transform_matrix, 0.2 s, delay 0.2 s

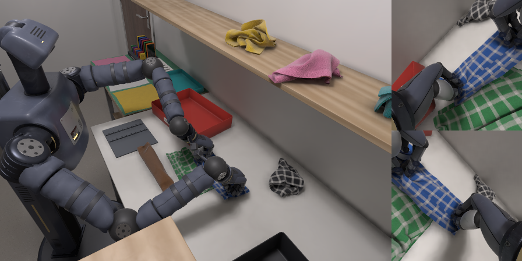R 674 -157 821, -1 -1 -100, 81 59 -1, 0, tips 12 44 123, 21 49 125, 3 51 126, -12 47 122, -27 49 110. L 598 4 821, -2 -1 -100, -95 -31 2, 0, tips 14 -38 125, 23 -49 125, 6 -50 125, -10 -43 56, -22 -42 51. Base. Camera 488 -759 1588, 7 78 -62, 100 -8 1
right matrix: -0.591 0.806 -0.011 0.674 0.806 0.591 -0.005 -0.157 0.002 -0.012 -1.000 0.821; gripper: 0.000; thumb: 0.012 0.044 0.123; index: 0.021 0.049 0.125; middle: 0.003 0.051 0.126; ring: -0.012 0.047 0.122; little: -0.027 0.049 0.110
left matrix: 0.314 -0.949 -0.016 0.598 -0.950 -0.313 -0.009 0.004 0.003 0.018 -1.000 0.821; gripper: 0.000; thumb: 0.014 -0.038 0.125; index: 0.023 -0.049 0.125; middle: 0.006 -0.050 0.125; ring: -0.010 -0.043 0.056; little: -0.022 -0.042 0.051
base: 0.000 0.000 0.000

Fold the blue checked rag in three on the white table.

right matrix: -0.591 0.806 -0.001 0.675 0.806 0.591 0.001 -0.157 0.001 0.000 -1.000 0.819; thumb: 0.019 0.075 0.106; index: 0.019 0.029 0.115; middle: 0.005 0.040 0.120
left matrix: 0.315 -0.949 0.002 0.597 -0.949 -0.315 -0.004 0.004 0.005 -0.001 -1.000 0.819; thumb: 0.019 -0.075 0.105; index: 0.018 -0.031 0.117; middle: 0.004 -0.033 0.115; ring: -0.010 -0.042 0.056; little: -0.021 -0.041 0.051
